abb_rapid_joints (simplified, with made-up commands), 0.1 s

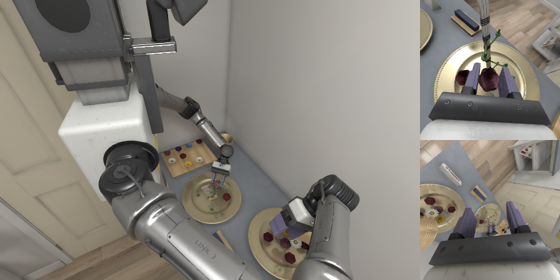R joints 94 58 -103 103 -65 105 -38, 414 -332 409, -58 2 -82, -81 11 58, 60. L joints 43 37 -89 86 125 -56 73, 338 86 112, -48 -74 -47, -84 55 0, 37. Torso joints 670. Base. Camera 151 -542 975, 17 73 -66, 97 -23 0
T_ROB_R: MoveAbsJ [93.6,58.4,-102.6,102.9,-64.7,104.8,-38.0], v10, fine, tool0;
T_ROB_R: g_MoveTo 60.3;
T_ROB_L: MoveAbsJ [42.6,37.2,-89.1,85.6,125.0,-56.4,72.8], v10, fine, tool0;
T_ROB_L: g_MoveTo 37.0;
Set_torso [670.4];
Set_base [0.0,0.0,0.0];

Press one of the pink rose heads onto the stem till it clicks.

T_ROB_L: g_MoveTo 36.6;
Set_base [0.1,0.1,0.0];
